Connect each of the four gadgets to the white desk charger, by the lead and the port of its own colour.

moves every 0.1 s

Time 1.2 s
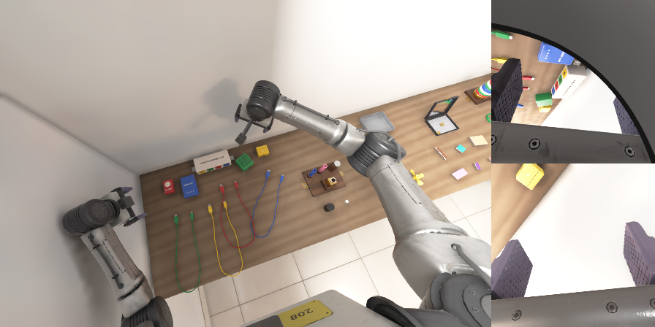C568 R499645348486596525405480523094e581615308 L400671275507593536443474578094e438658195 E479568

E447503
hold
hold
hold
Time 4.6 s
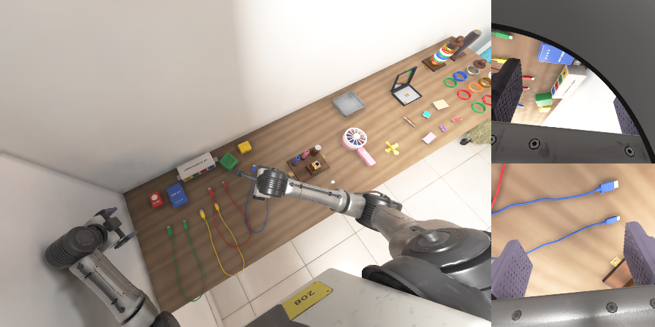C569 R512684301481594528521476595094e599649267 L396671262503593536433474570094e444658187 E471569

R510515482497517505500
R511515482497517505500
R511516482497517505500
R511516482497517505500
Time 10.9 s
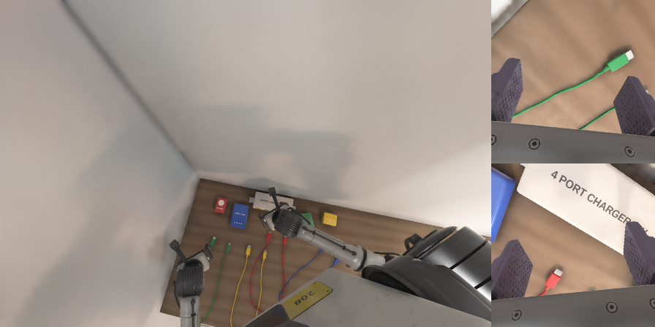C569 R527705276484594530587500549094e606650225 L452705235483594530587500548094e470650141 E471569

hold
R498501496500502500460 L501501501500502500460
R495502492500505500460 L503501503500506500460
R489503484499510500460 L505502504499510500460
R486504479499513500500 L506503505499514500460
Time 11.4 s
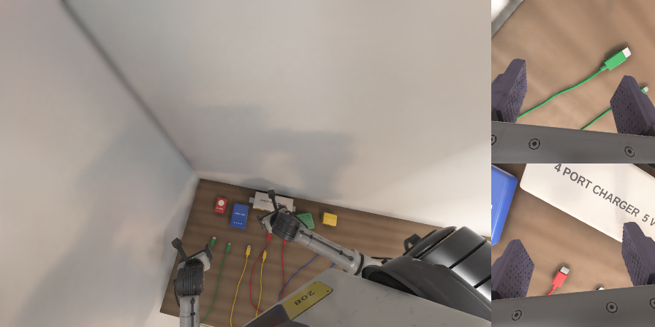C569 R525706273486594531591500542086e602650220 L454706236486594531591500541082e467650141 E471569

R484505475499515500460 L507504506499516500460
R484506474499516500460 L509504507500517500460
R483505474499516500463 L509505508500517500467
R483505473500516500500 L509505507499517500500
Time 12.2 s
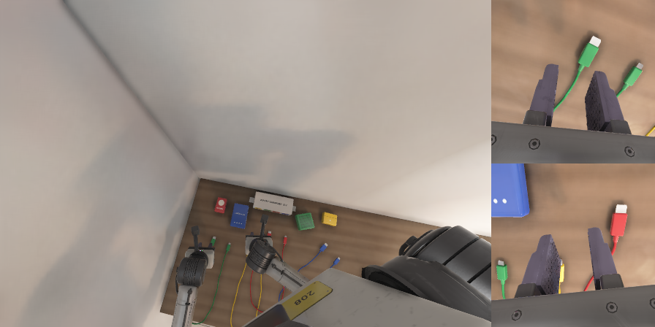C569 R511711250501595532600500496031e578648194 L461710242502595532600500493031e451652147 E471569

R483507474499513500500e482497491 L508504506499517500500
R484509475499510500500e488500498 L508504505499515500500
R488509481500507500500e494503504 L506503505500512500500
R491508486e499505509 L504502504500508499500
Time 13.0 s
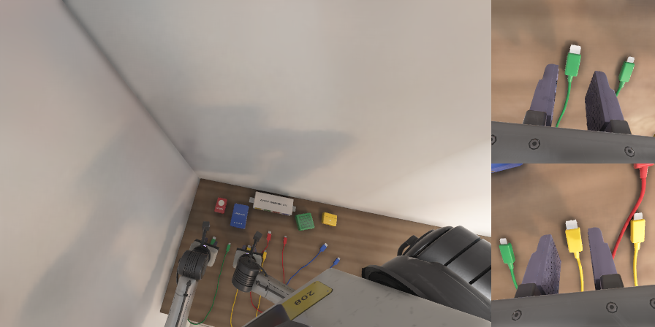C569 R503716238506595530598500479031e572648194 L464712245510595529595500468031e444653152 E471569

R500500500
R500503498500501500500
R500507495500502500500
R499512494500502500500
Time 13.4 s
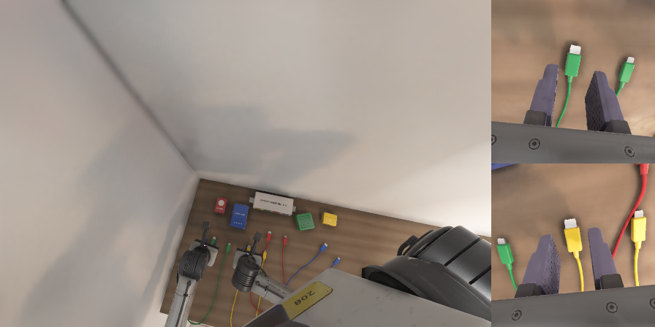C569 R503717238507595530598500478031e572648194 L464712245510595529595500468031e444653152 E471569

R499515496500502500500
R499512498
R499507499
hold
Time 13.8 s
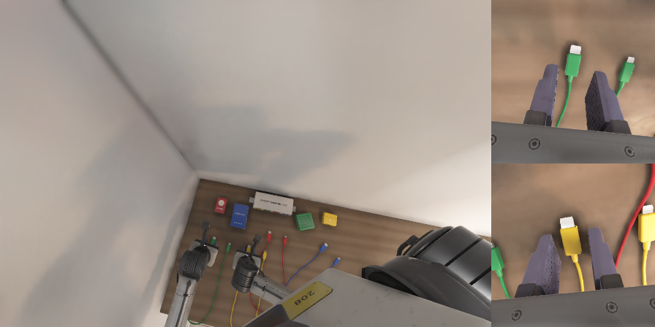C569 R503722236507595530597500476031e570649194 L464712245510595530595500468031e444653152 E471569

R500501500
R500500500500500500469
hold
hold
hold
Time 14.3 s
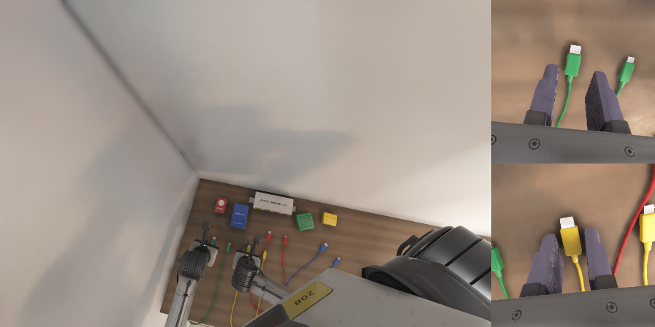C569 R503722236507595530597500476021e570649194 L464712245510595529595500468031e444653152 E471569

hold
hold
hold
hold
R501495501
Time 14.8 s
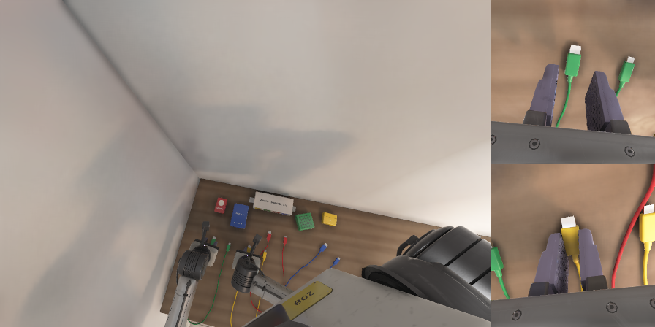C569 R503722236507595530597500476015e570649194 L464712245510595530595500468031e444653152 E471569

R501490504
R504486513500499500500
R507485524
R511488539500498500500
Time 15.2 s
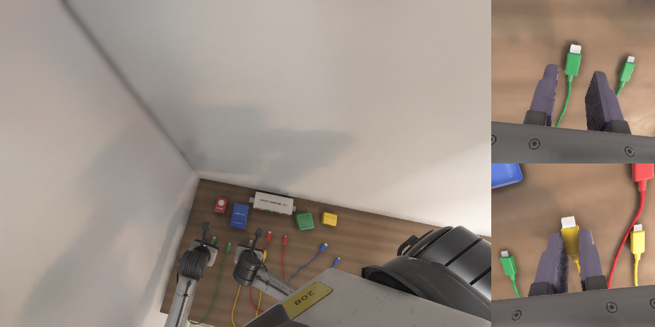C569 R505716243507595530597500477015e572649195 L464712245510595529595500468031e444653152 E471569

R514493549500498500500e509512527
R514498552500498500500e509513532
R513502547501498500500
R510505538
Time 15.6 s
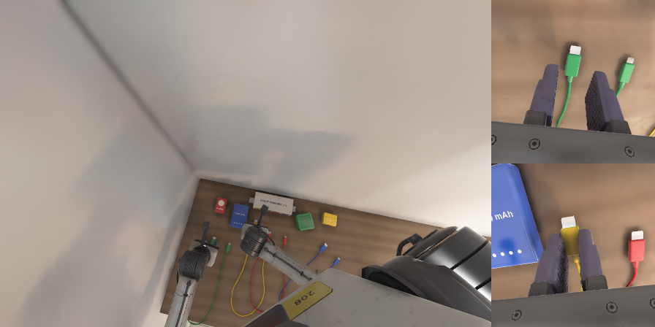C569 R510716264506595531598500480015e575654207 L464712245510595530595500468031e444653152 E471569

R507507528
R504506518
R502503511
R501501504
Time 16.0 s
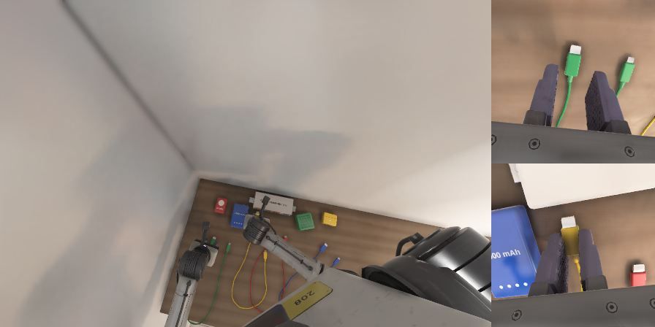C569 R512718271506595531598500480015e575656213 L464712245510595530595500468031e444653152 E471569

hold
hold
R500500501
R501500503
R501500506
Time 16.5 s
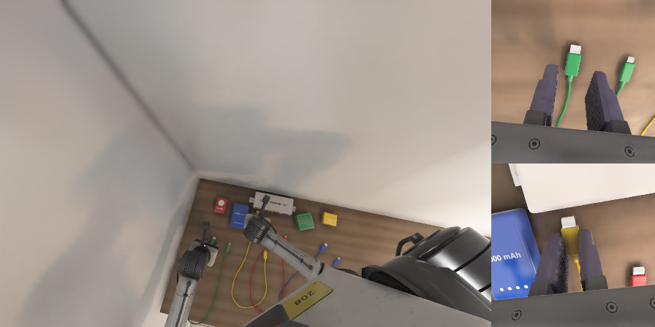C569 R512718272506595531598500480015e575656213 L464712245510595529595500468031e444653152 E471569

R501500508501500499500
R501500509
R502500509
R502499510
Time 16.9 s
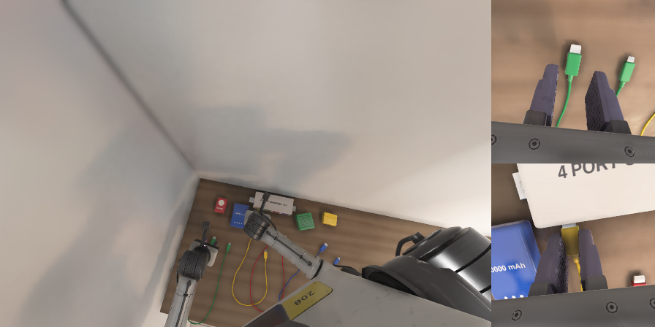C569 R512718275507595531598500480015e575656215 L464712245510595529595500468031e444653152 E471569

R502499512
R502499514
R502499514
R502499514
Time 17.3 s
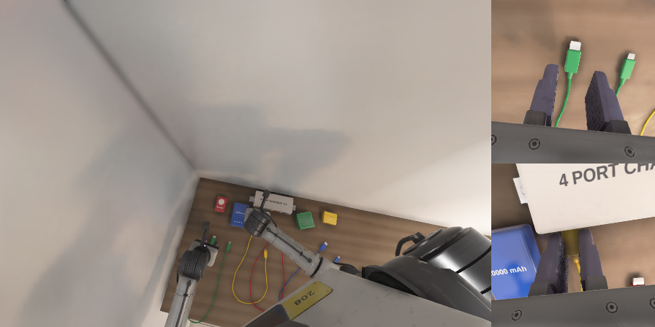C569 R513717277507595530598499480015e575657217 L464712244510595529595500468031e444653153 E471569

hold
R501500509
R501500507
R500500504
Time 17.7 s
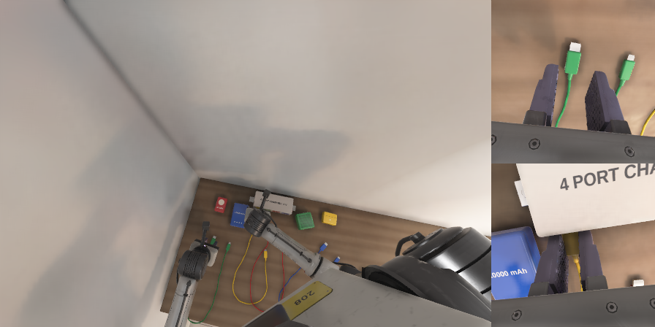C569 R513718277507595530598499481015e575657217 L464712244510595529595500468031e444653152 E471569

R500500501
R500500499
R500500498
hold
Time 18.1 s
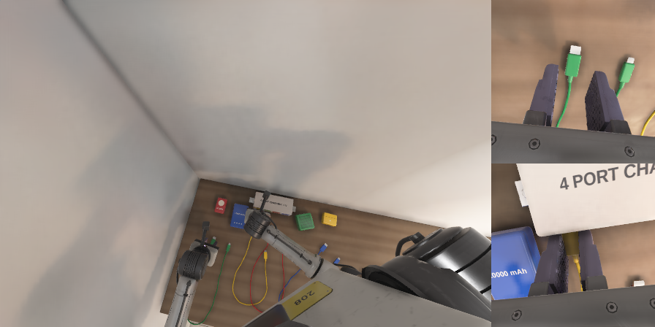C569 R513718276507595532598500481015e575656216 L464712245510595530595500468031e444653152 E471569

hold
R500500498500500500510
R500500498500500500508
hold
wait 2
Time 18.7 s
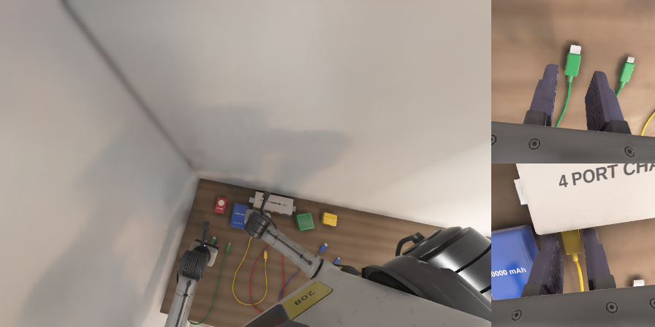C569 R513718276507595532598500481023e575656215 L464712245510595529595500468031e444653152 E471569

hold
R500499500
R501494500 L500503500
R503488500500499500477e507499500 L500505499
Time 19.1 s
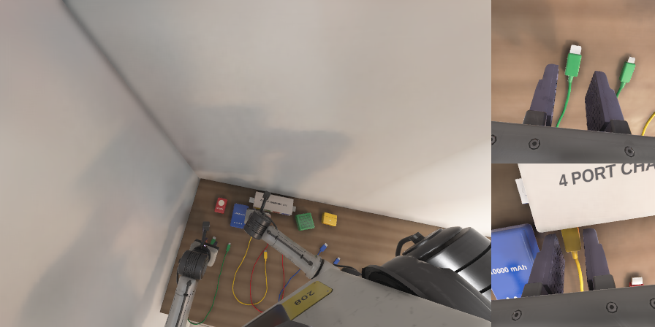C569 R513716276506595532598500481018e575656215 L464712245510595529595500468031e444653152 E471569

R513484502500497500500e518498501 L500506499
R525483503500494500500e530496501 L501506499
R539487505501491500500e543492503 L501505499
R549492507501488500500
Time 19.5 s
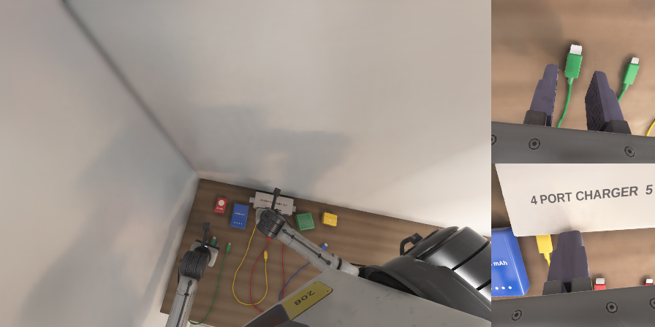C569 R525710277503594533600500491000e587654216 L464715244510595529595500468031e444653152 E471569

R553495508501487500500
R554495508500487500500
R552496507500488500500
R548497507501489500500e552473514
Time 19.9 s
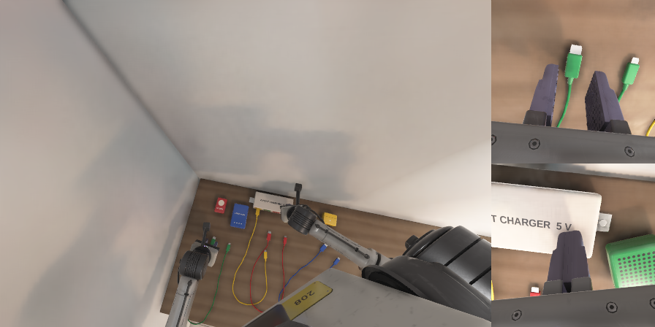C569 R548708281497594533600500510000e612646220 L464715244510595529595500468031e444653152 E471569

R536497505501491500500
R523498504500494500500
R510499501500497500500
R503500500
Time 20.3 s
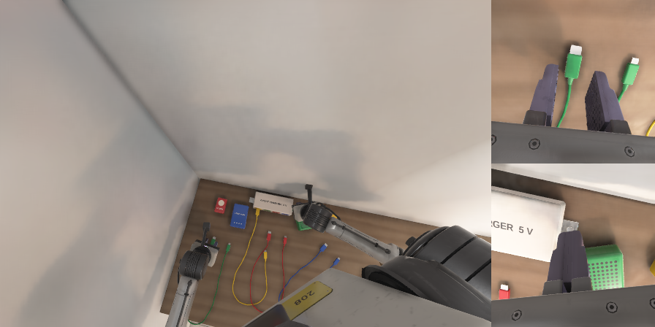C569 R556707282494594534598500517000e624638224 L464714244510595530595500468031e444653152 E471569

hold
hold
L501505501
L501510501
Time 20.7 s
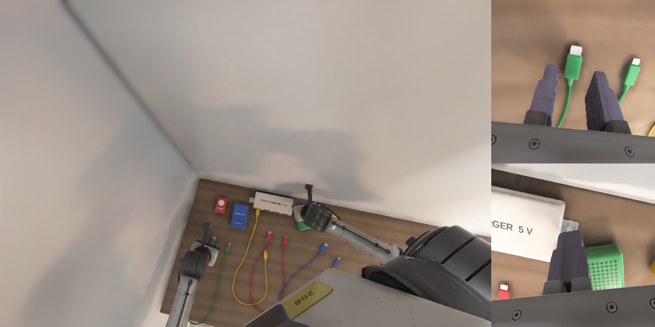C569 R556707282494594534599500517000e624638224 L464716244510595530595500468031e445653153 E471569

L501514502
L500516502
L500513501
L500508499
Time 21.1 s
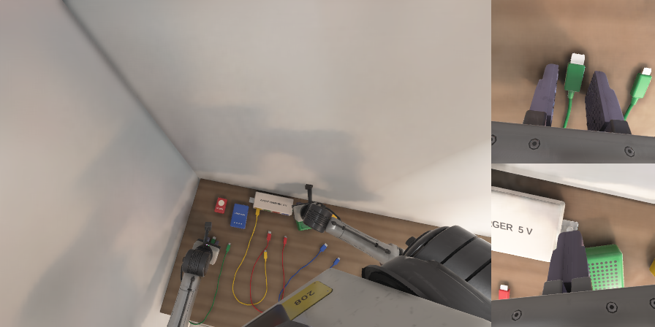C569 R556707282494594534599500517000e624638224 L464721245510595530595500468031e446654154 E471569

hold
hold
L500500500500500500469
hold
hold
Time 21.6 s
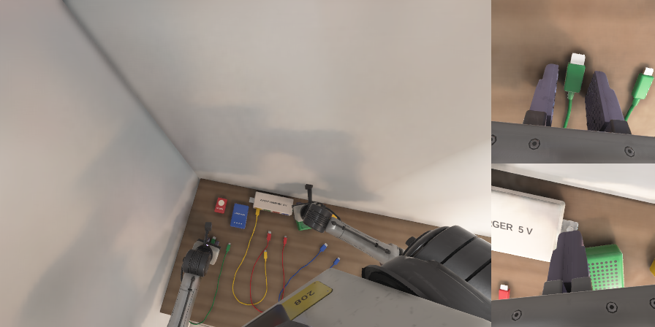C569 R556707282494594534599500517000e624638224 L464722245510595530595500468029e446654154 E471569

hold
hold
hold
hold
hold
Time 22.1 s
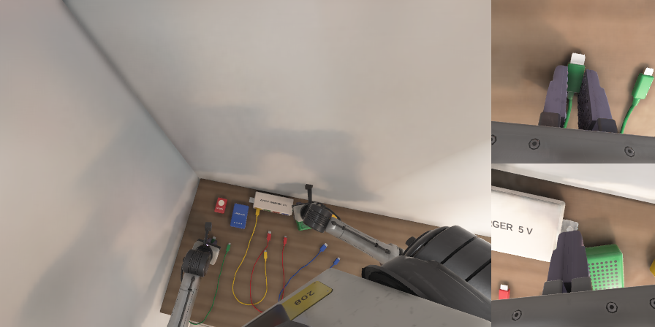C569 R556707282494594534599500517000e624638224 L464722245510595530595500468015e446654154 E471569

L501495500
L504489501
L513486502500499500500
L524486505500498500500
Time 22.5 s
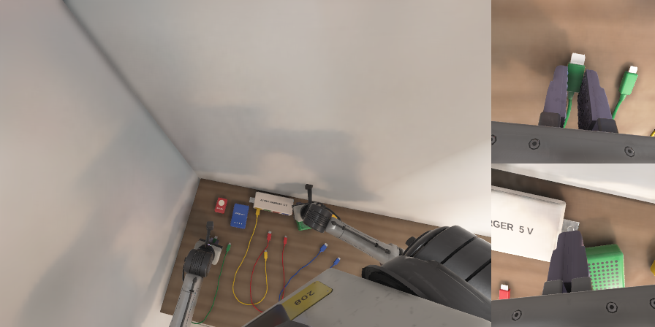C569 R556707282494594534599500517000e624638224 L468718245509595530595500469015e447654154 E471569

L539490507500497500500
L549494509500497500500
L555497510500497500500
L556498510500496500500
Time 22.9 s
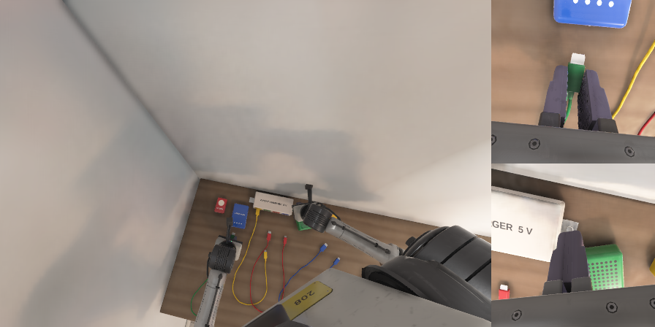C569 R556707282494594534599500517000e624638224 L489715249508595530596500474015e462656157 E471569

L556497511500496500500
L555497511500496500500
L552499512500497500500
L548500514500497499500
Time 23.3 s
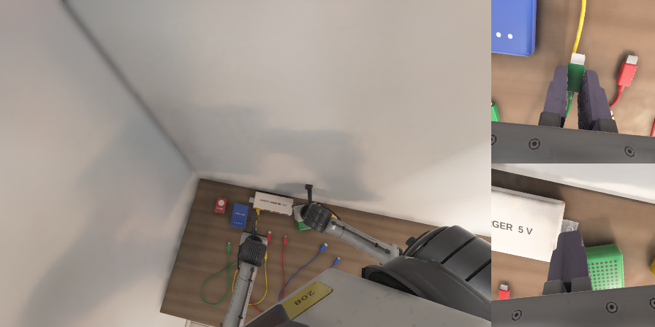C569 R556707282494594534599500517000e624638224 L511715255506595530598500479015e480656164 E471569

L537503520
L525505526500499500500
L513506528
L507505526e499502529
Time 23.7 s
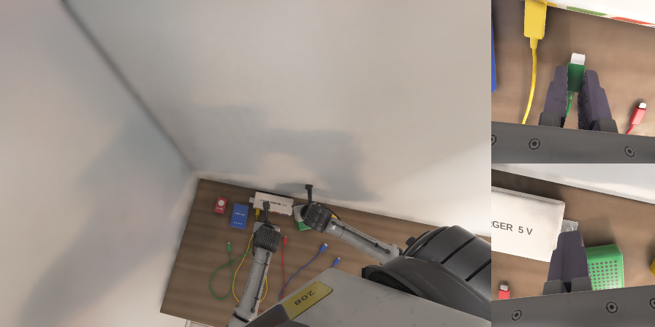C569 R556707282494594534599500517000e624638224 L521717265506595530598500480015e489656175 E471569

L503504518e491503523
L501502510e491503514
L501501504e495502506
hold
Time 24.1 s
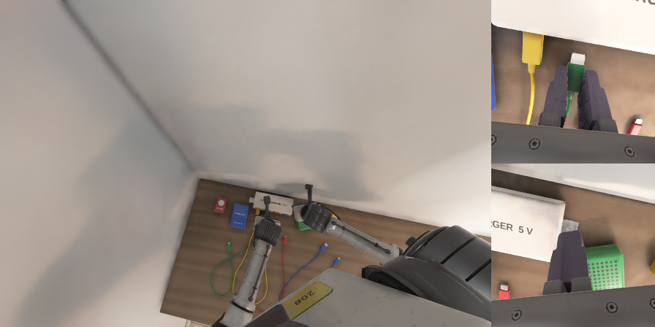C569 R556707282494594534599500517000e624638224 L522717269506595530598500480015e487657182 E471569

L500500500
hold
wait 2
Le496500501
Le488502505
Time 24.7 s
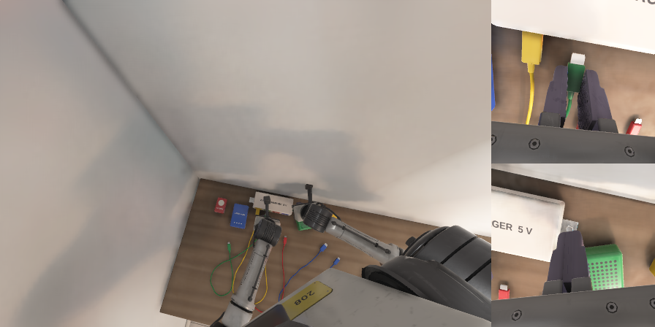C569 R556707282494594534599500517000e624638224 L522717269506595530598500480015e486657182 E471569

Le482504508
Le484504508
L500500502
R501500500 L502500504501500499500
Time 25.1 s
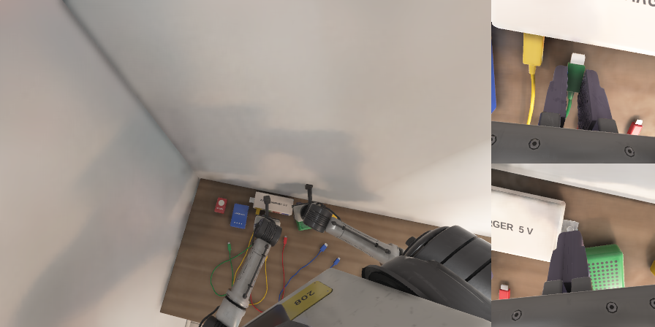C569 R556707282494594534599500517000e624638224 L522717270506595530598500480015e480658185 E471569

L502500507
L502500508501500500500
L502500510
L503499510
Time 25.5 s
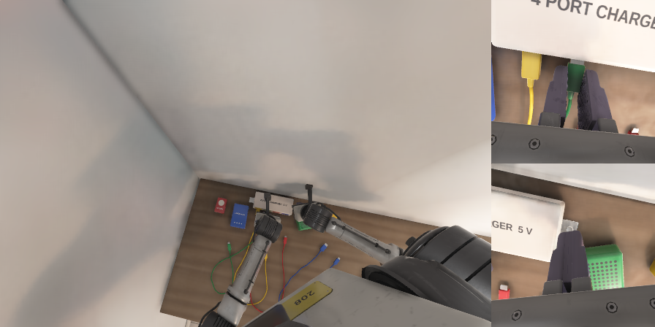C569 R556707282494594534599500517000e624638224 L522718273506595531598500480015e481658188 E471569

L503498511
L504498514
L504498515e498499513
L504498514e495499512
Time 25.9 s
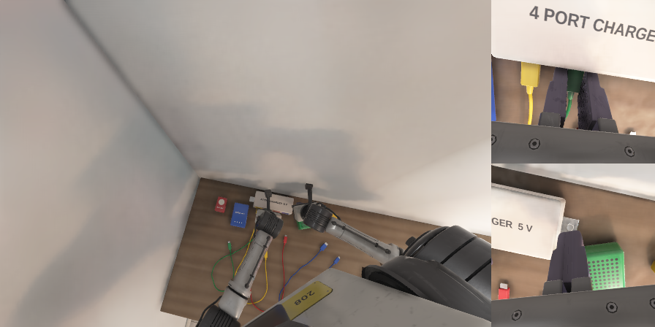C569 R556707281494594533599500517000e624638224 L523717275506595530598500480015e482657192 E471569

Le496499508
hold
L503498509e496501504
L502498507e493502503
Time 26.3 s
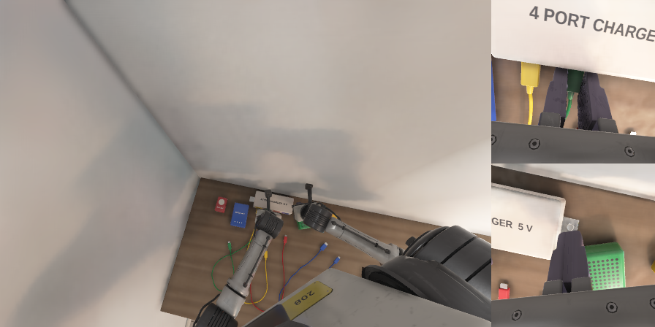C569 R556707282494594533599500517000e624638224 L523717275506595530598500480015e480657193 E471569

L501499503e494501499
L500499500
L500500498
L500500497
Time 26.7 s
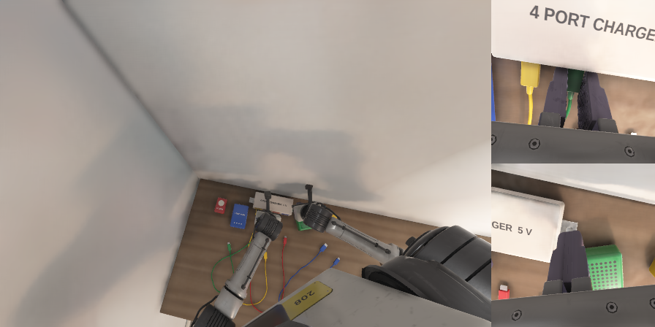C569 R556707282494594534599500517000e624638224 L523718274506595532598500480015e478658192 E471569

hold
hold
L500500499
hold
hold
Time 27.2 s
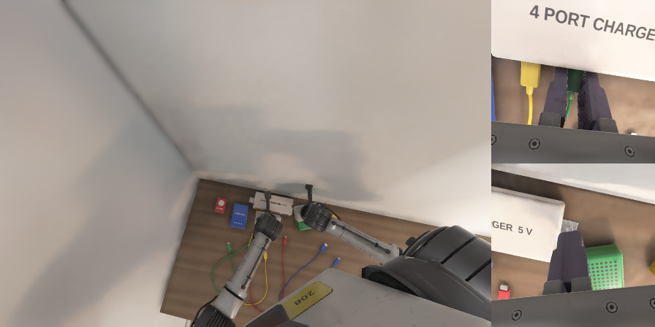C569 R556707282494594534599500517000e624638224 L523718275506595532598500480015e478658191 E471569

hold
L500500500
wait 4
L500500500500500500510
L500500500500500500508
hold
hold
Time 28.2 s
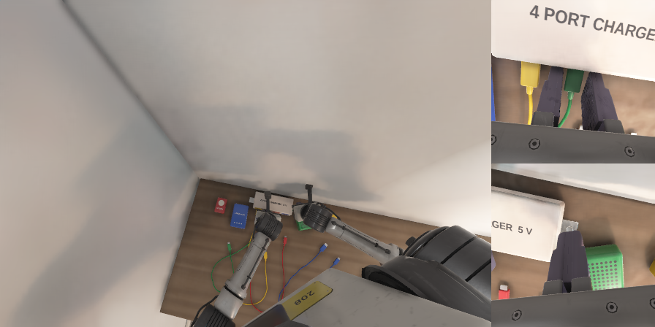C569 R556707282494594534599500517000e624638224 L523718275506595532598500480023e478658192 E471569

R501500501 L500497498
R504501502 L500491496
R509502504 L504487491500500500505
R513503506 L511485483499500500500
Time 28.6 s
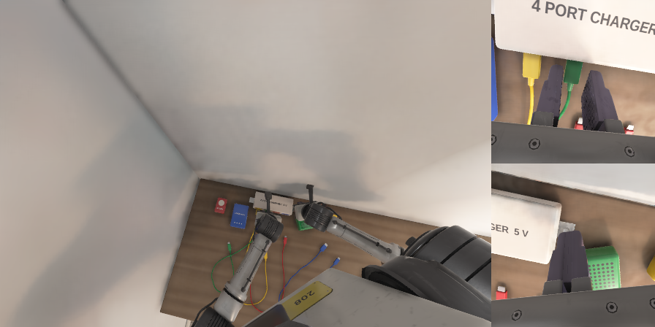C569 R558708283494594534599500517000e625637224 L523715273506595532598500480023e478658189 E471569

R514503507 L519487472
R511503506 L526493462498501501500
R507502503 L529501456498502501500
L530505457498502500500
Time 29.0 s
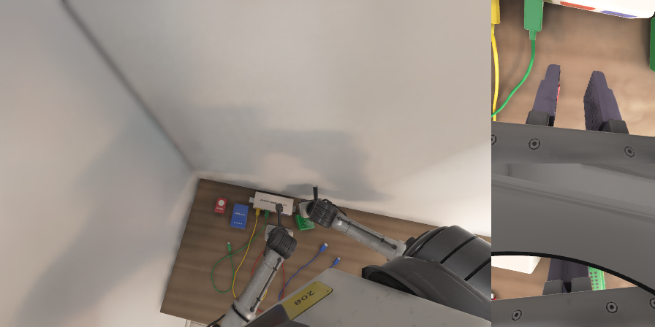C569 R562709285494594534599500517000e627636226 L533711258506595529598500479028e483658179 E471569

R501500500 L525508463
L518508474499500500500
L510506485e503499494
L505503494
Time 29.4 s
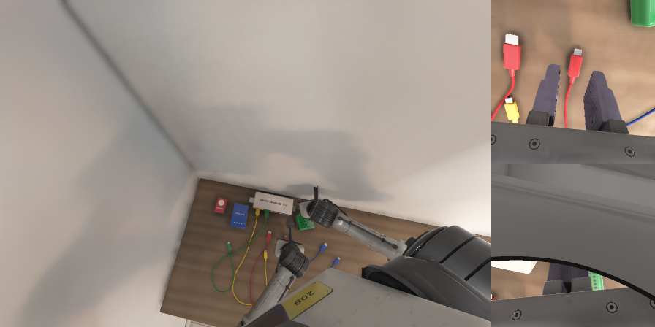C569 R563709285494594534599500517000e628635226 L541714246506596528598500478028e486656172 E471569

hold
hold
hold
L500504501
L500510502500501500500
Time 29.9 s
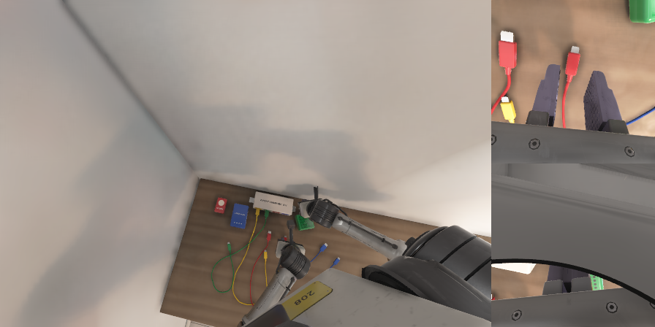C569 R563709285494594534599500517000e628635226 L542715246506596528598500478028e486656172 E471569

L500515502
L500516502
L500512501
L500507501
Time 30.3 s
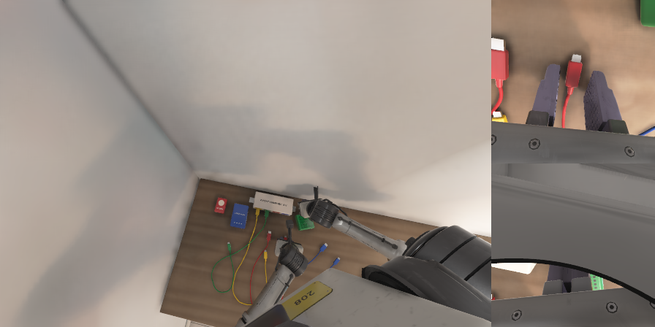C569 R563709285494594534599500517000e628635226 L542721247507596528597500477028e487656174 E471569

L500503500
hold
hold
L500500500500500500472
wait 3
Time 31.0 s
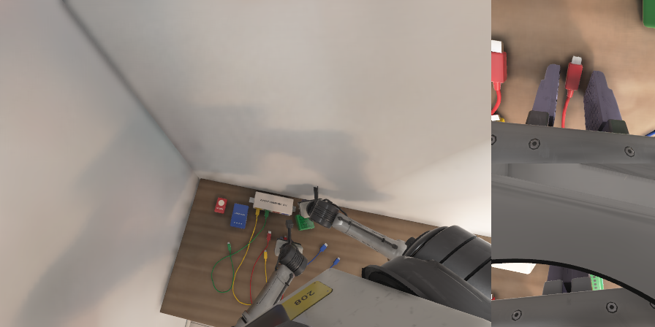C569 R563709285494594534599500517000e628635226 L542722247507596528597500477028e487656175 E471569

hold
hold
hold
hold
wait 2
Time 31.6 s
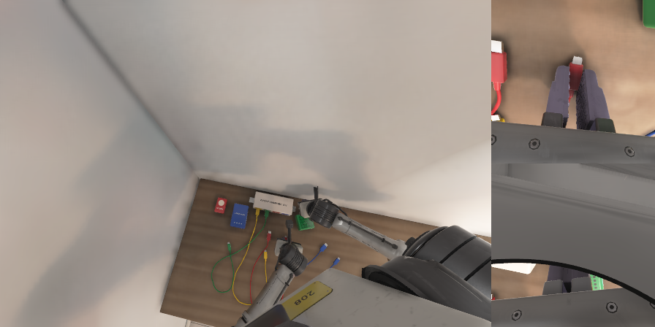C569 R563709285494594534599500517000e628635226 L542722247507596528597500477012e487656175 E471569

R492500501499500502500 L499495500
R483500501498499504500 L496490500
R468499501497498507500 L486487501
R457498502496498510500 L475486502
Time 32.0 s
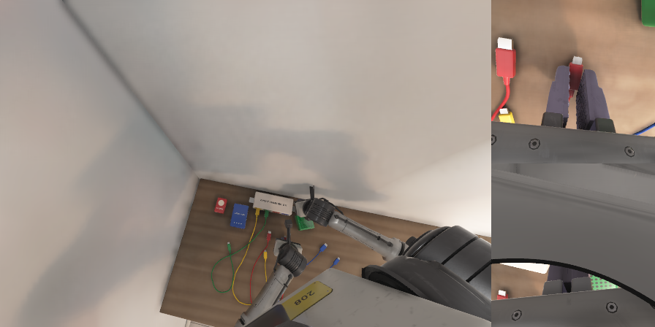C569 R556709286489594531598506518000e625638228 L540718247507596528597500477012e485657173 E471569

R449498502494497512500 L461490504
R447498502494497512500 L450495505
R446498502494497512500 L445498506e459504495
R446498501494497513500 L444498506
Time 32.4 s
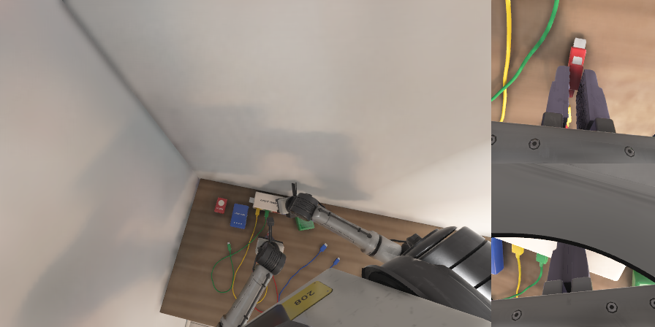C569 R534708286471593522595524521000e614646233 L521715249507596528597500477012e471659170 E471569

R447497502494497513500 L443499506
R448497502494497512500 L444499506
R447497502494496512500 L444499506
R447497502494497513500e471512518 L444499506
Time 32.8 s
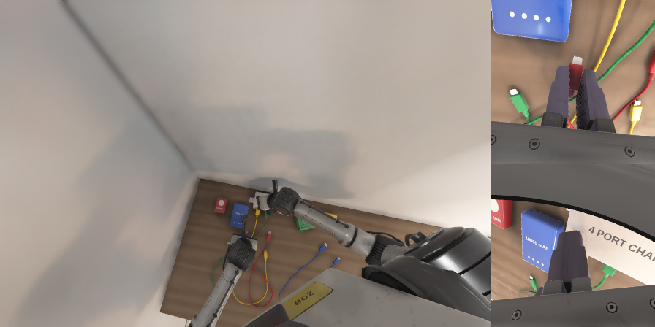C569 R511707287454588512588543522000e601653239 L497715251507596528597500477012e454658168 E471569

R448497502494497513500 L444499506
R448497502494497513500 L445499506
R447497501494497513500 L450500508
R448498501495497512500 L458503511
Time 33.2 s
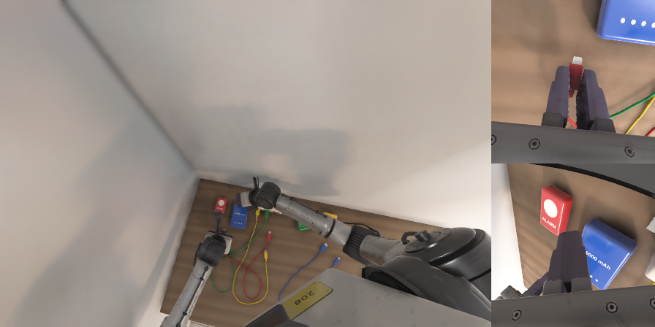C569 R489706287438578502577560521000e587657246 L474714254507596528597500477012e439655167 E471569

R453502502496497510500 L474508518
R460507502496498507500 L488512524
R476509502498499504500 L500512527
R490510501 L505509524
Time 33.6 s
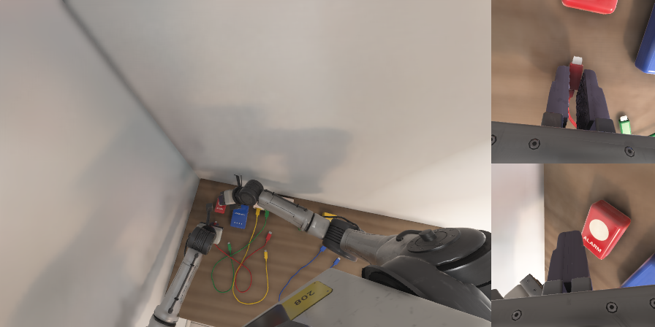C569 R472708288430571497569569520000e574659250 L466719263507596528597500477012e437656175 E471569

R496514500 L506506516
R495517499 L503503509
R495516499 L500500505
R498514499 L500500502
